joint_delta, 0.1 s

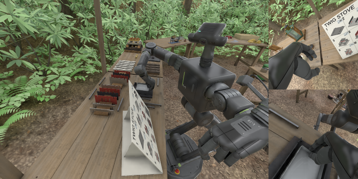R joints 112 61 -118 125 118 -93 -101, 262 -285 45, 0 -24 -97, -96 26 -6, 0, tips 16 40 124, 22 52 126, 4 51 125, -12 51 121, -28 49 110. L joints -2 86 64 113 95 -108 20, 322 456 322, 0 0 -100, -100 0 0, 30, tips 15 -24 124, 24 -70 125, 6 -70 125, -10 -40 66, -22 -39 60. Torso joints 210. Base. Camera 577 595 644, -16 -81 -56, -98 18 4

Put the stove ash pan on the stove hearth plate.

R491498497500489509500500t501532483i496479489m501491495r500497498 Lt500500500i500500500m501500500r500500500l501500500 B500500500
